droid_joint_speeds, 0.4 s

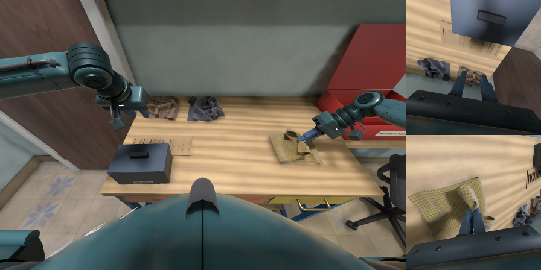R joints 75 69 -92 73 125 -74 -6, 466 -392 854, 1 56 -83, 0 83 56, 4. L joints 101 55 -96 123 73 -80 70, 464 204 987, 43 1 -90, -1 100 0, 32. Torso joints 367. Base. Head 0 49. Camera 107 0 1292, 66 0 -75, 0 -100 0

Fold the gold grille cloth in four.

[-0.23, -0.15, 0.07, -0.53, 0.30, -0.16, -0.47, 1.00, 0.00, 0.00, 0.00, 0.00, 0.00, 0.00, 0.00, 0.71, 0.000, 0.000, 0.000, 0.000, 0.00, 0.00]
